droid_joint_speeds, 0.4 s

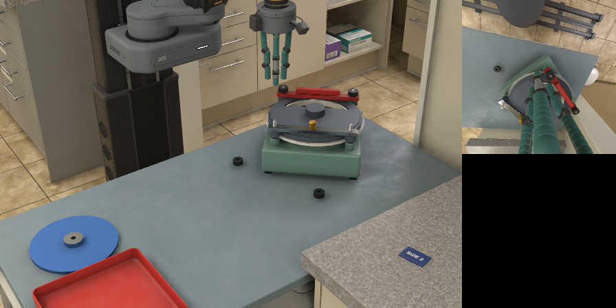R joints -61 49 10 129 -13 48 126, 392 192 192, 0 -1 -100, -81 59 0, 34. Torso joints 806. Base. Camera 1741 -803 993, -72 45 -53, 55 84 -3

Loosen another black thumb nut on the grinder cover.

[-0.23, 0.06, 0.13, -0.03, 0.04, -0.12, 0.90, 0.74, 0.000, 0.000, 0.000, 0.000]
